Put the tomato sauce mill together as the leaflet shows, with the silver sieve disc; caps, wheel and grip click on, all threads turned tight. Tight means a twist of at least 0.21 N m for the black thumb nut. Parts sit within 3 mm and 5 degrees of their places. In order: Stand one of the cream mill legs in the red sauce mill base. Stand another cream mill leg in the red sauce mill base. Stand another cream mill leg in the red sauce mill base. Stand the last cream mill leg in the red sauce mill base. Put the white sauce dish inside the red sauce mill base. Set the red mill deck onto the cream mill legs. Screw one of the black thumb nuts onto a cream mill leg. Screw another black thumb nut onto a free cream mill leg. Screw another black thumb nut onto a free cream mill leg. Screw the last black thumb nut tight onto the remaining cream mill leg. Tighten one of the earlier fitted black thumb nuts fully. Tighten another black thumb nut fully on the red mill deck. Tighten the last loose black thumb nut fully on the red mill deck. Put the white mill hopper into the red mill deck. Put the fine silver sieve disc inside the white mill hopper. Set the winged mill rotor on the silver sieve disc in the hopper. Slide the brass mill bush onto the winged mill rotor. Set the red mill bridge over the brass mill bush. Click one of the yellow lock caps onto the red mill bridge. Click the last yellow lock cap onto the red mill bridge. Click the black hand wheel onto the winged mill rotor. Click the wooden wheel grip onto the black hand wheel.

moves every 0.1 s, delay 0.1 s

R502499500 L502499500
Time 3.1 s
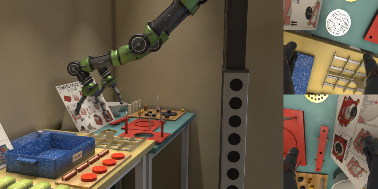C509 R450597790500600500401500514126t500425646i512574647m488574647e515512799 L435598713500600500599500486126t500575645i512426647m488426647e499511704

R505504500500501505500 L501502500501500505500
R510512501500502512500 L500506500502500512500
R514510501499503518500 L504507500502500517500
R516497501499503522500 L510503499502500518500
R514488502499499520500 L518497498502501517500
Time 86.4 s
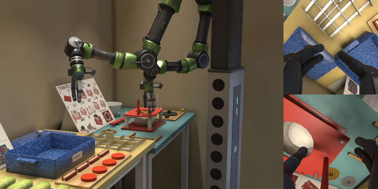C509 R508599765503600498529497404090t500446646i512553647m488553647e581537800 L429570661500600500537500407027t500523645i512479647m488479647e503531704

R537488532501498500500t500511500i500489500m500489500
R545495543501497501500t500512500i500489500m500489500
R549501552501496501500t500512500i500488500m500488500
R548506558501496501500t500511500i500488500m500488500
R544510562501495500500t500504499i500497499m500497499
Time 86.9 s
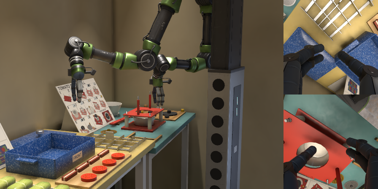C509 R525596782502600498533498406052t500466646i512535647m488535647e601538815 L429570661500600500537500407027t500523645i512479647m488479647e503531704

R537514565501495500500t500515496i500488498m500488498
R531516567501495501500t500503500i500498500m500498500
R524519569501495501500t500512497i500490498m500490498
R518522570501495501500t500496502i500501501m500501501
R513526568501496501500t500496501
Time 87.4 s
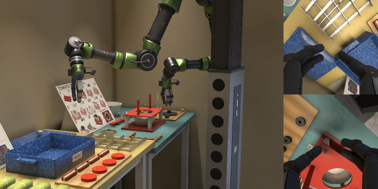C509 R536603809502600499540498408032t500477644i512526645m488526645e623534820 L429570661500600500537500407027t500523645i512479647m488479647e503531704

R508530563501496501500
R505532552
R502531537502498501500
R502524522
R501515511501499501500
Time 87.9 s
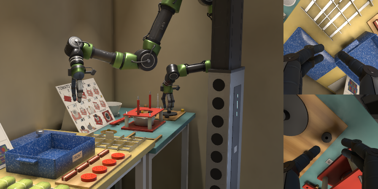C509 R538613828501600500543499410041t500470645i512529647m488529647e628533810 L429570661500600500537500407027t500523645i512479647m488479647e503531704

hold
hold
hold
hold
R500506500
R500514501
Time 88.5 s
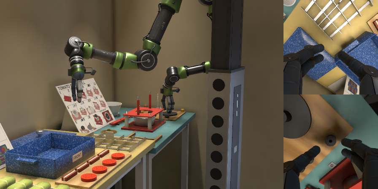C509 R538616830500600500543500410041t500470645i512529647m488529647e627533809 L429570661500600500537500407027t500523645i512479647m488479647e503531704

R500521501500500501500
R500523501t500503500i500496500m500496500
R501522501t500505499i500496499m500496499
R501518500t500503500i500497500m500497500
R501512500t500506499i500495499m500495499
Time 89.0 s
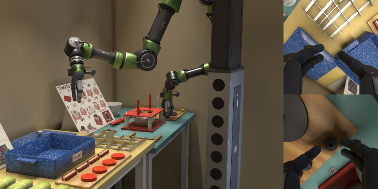C509 R537623830500600500543500410037t500472645i512527647m488527647e625534809 L429570661500600500537500407027t500523645i512479647m488479647e503531704

Rt500512497i500490498m500490498
Rt500502500i500498500m500498500
Rt500500501i500498501m500498501
Rt500497502i500502501m500502501
Rt500506499i500495499m500495499
